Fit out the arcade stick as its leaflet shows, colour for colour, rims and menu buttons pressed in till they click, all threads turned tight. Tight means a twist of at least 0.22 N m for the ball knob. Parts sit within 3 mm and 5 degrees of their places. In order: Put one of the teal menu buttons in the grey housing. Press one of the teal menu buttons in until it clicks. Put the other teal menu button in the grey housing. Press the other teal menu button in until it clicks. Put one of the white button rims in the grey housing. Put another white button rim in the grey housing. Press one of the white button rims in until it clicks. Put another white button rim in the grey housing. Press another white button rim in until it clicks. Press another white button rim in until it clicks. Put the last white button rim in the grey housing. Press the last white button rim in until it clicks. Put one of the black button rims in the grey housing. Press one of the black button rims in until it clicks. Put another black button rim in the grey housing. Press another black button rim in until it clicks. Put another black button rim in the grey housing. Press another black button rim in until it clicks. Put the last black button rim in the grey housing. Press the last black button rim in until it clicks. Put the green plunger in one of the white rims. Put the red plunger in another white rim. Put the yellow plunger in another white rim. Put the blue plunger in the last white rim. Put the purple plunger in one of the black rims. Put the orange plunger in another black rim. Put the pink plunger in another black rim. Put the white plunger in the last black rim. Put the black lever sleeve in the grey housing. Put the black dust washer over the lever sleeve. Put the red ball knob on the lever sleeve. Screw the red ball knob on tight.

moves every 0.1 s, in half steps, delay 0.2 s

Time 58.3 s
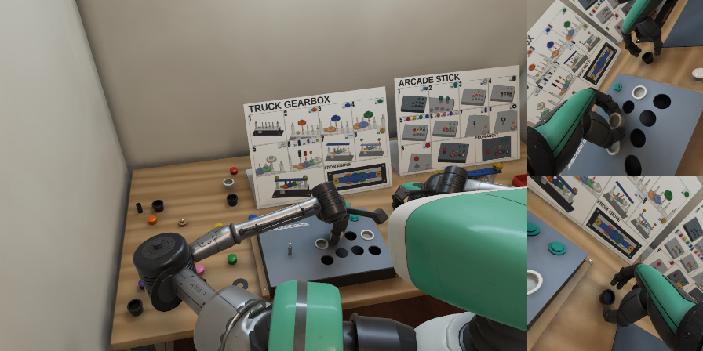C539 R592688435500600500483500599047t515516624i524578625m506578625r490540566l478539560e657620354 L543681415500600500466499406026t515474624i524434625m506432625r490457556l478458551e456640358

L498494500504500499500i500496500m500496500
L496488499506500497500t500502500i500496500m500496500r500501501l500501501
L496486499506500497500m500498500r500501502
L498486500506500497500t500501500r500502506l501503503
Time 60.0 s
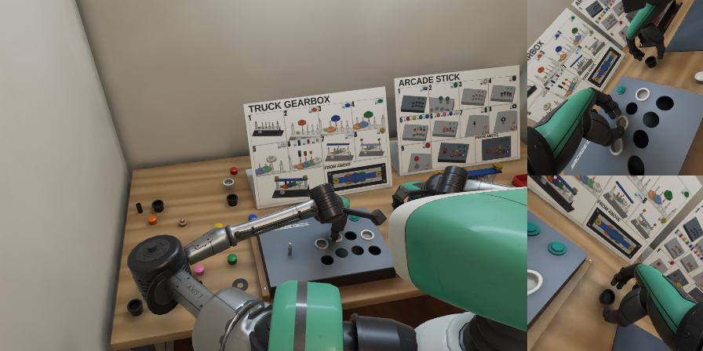C539 R592688435500600500483500599047t515516624i524578625m506578625r490540566l478539560e657620354 L542679415502600505466505406019t515470624i524436625m506437625r490459566l479461560e454639357

L500510500t500499500i500501500m500501499r500501500l499500500
L502514498t500496499i500501500m500503499r500500499l500500499
L500516498t501490497i499504499m499505499r500500498l500500498
L500520498t501492498i500502500m500504499r500500497
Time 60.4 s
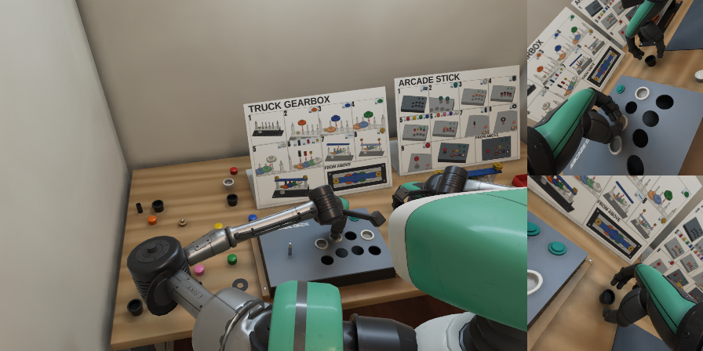C539 R592688435500600500483500599047t515516624i524578625m506578625r490540566l478539560e657620354 L542681416502600505466506406006t516463623i523441624m506441624r490460565l478461559e454640356

Lt500495499r500500497l501499497
L499518496t499512503i501496502m501495502r500500502l500500502
Li502494502r500500502l500500502
Li502494503
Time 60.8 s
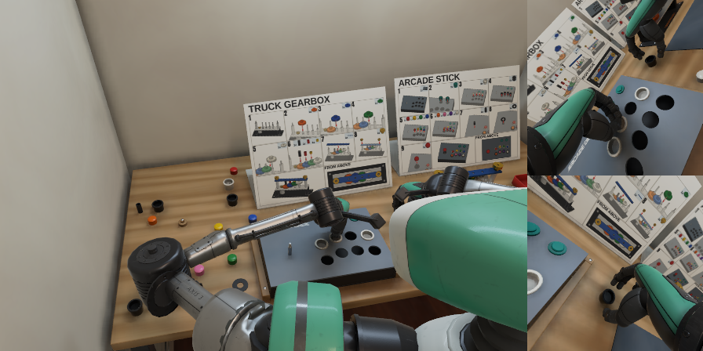C539 R592688435500600500483500599047t515516624i524578625m506578625r490540566l478539560e657620354 L542681416503600507466507406000t516456621i523443623m506445623r490460562l479460556e454640356

Li502494503m500494502r500500502l500500501
Lt499505502i502493503
L501516496t499509502i502489503m499492502
L499500496t499516501i502481502m499487501
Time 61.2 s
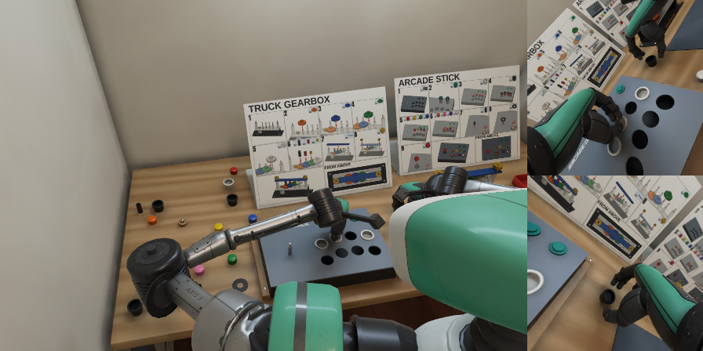C539 R592688434500600500483500599047t515516624i524578625m506578625r490540566l478539560e657620354 L542681416503600507466507406008t516464623i523443624m506439625r490460566l478461559e453640356

L494484499t499525501i502474501m499480501
L474472515498494502500t499531500i500477499m500486499
L450466532498486502500t500514500i499494499m501495500
L425476547498482502500t500501500i499503500m501501500
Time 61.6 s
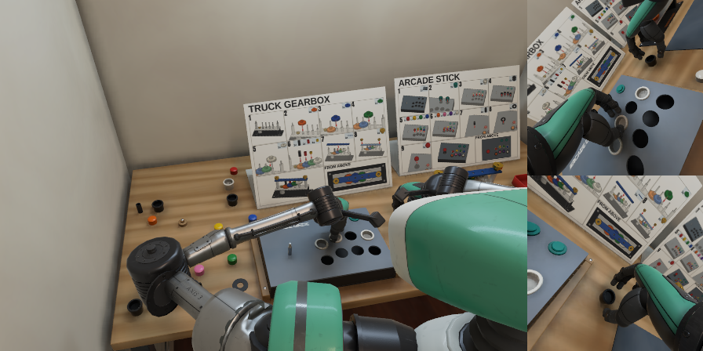C539 R592689435500600499483501599047t515516624i524578625m506578625r490540566l478539560e657620354 L540678417502600505467505406050t515485624i525419626m505421626r490460566l478461559e453639356

L412490555498482500500t500494500e475476477
R500500500 L408498561498480500500t500495500
L408498561498480500500t500497500
L408500561498480502500i500501500
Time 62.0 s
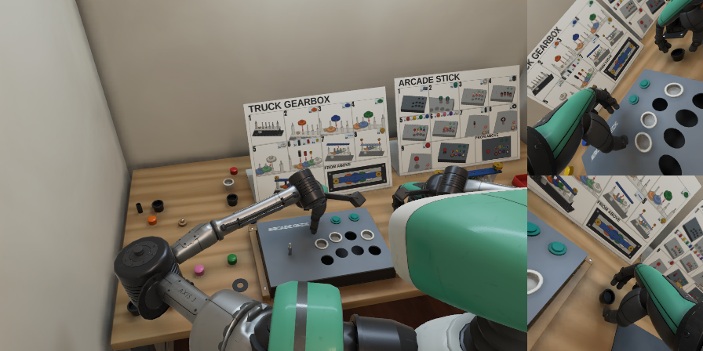C539 R592688435500600500483500599047t515516624i524578625m506578625r490540566l478539560e657620354 L525675426501600504478504402050t515486624i524421626m506422626r490460566l478461559e448635351

L406500560500480502500
L406500559500478502500
L406500559500478500500
L408498559500478500500
